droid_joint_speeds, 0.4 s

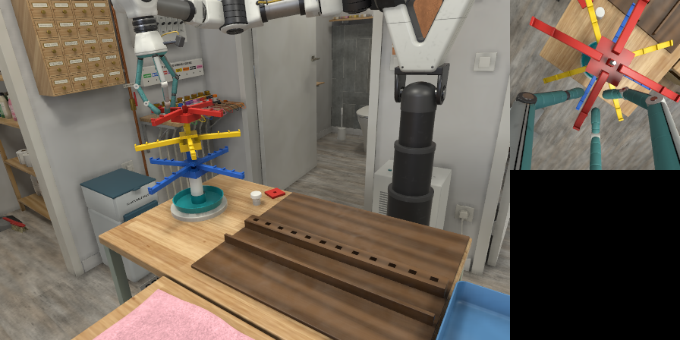R joints 73 66 -60 63 -101 102 169, 545 -531 1148, -4 5 -100, 99 11 -3, 31, tips 0 -27 199, 17 11 198, -16 11 199. Torso joints 533. Base. Camera 1140 268 1339, -71 -59 -38, -61 79 -7

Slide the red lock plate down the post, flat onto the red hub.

[0.04, 0.00, 0.01, 0.00, -0.01, 0.04, 0.00, 0.71, 0.000, 0.002, 0.003, 0.006, 0.003, 0.000, -0.006, 0.003, 0.000, 0.000, 0.000, 0.000, 0.000]
